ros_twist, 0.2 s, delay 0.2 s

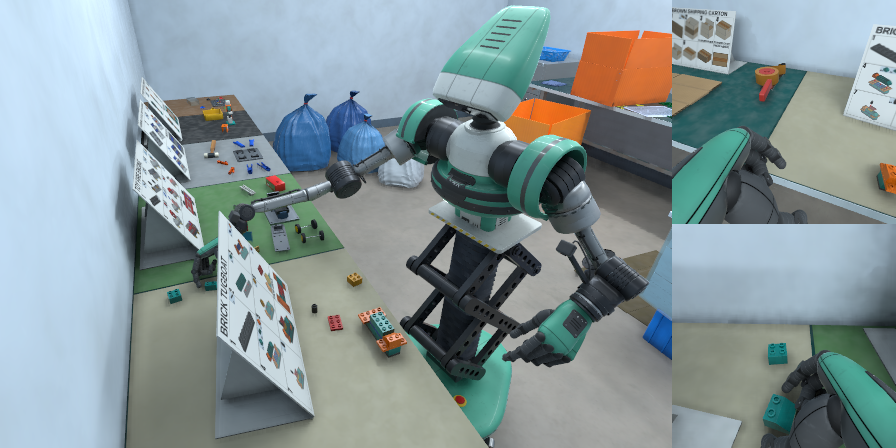R 760 -274 18, 25 56 -79, 91 -41 0, 33, tips 15 14 124, 15 80 125, 7 43 75, -10 40 66, -22 39 60. L 372 398 154, 26 -55 -80, -91 -42 0, 33, tips 15 -14 125, 15 -80 125, 7 -44 74, -10 -40 66, -21 -40 59. Base. Camera 955 680 754, -46 -72 -51, -84 54 0

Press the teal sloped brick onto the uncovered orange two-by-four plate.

right_twist: {linear: {x: 0.000, y: 0.000, z: 0.000}, angular: {x: 0.00, y: 0.00, z: 0.00}}
right_gripper: {position: 0.025}
right_thumb: {thumb_x: 0.000, thumb_y: 0.024, thumb_z: 0.000}
right_index: {index_x: 0.000, index_y: -0.026, index_z: 0.000}
right_middle: {middle_x: 0.000, middle_y: 0.000, middle_z: 0.000}
right_ring: {ring_x: 0.000, ring_y: 0.000, ring_z: 0.000}
right_little: {little_x: 0.000, little_y: 0.000, little_z: 0.000}
left_twist: {linear: {x: 0.000, y: 0.000, z: 0.000}, angular: {x: 0.00, y: 0.00, z: 0.00}}
left_gripper: {position: 0.033}
left_thumb: {thumb_x: 0.000, thumb_y: 0.000, thumb_z: 0.000}
left_index: {index_x: 0.000, index_y: 0.000, index_z: 0.000}
left_middle: {middle_x: 0.000, middle_y: 0.000, middle_z: 0.000}
left_ring: {ring_x: 0.000, ring_y: 0.000, ring_z: 0.000}
left_little: {little_x: 0.000, little_y: 0.000, little_z: 0.000}
cmd_vel: {linear: {x: 0.000, y: 0.000}, angular: {z: 0.00}}
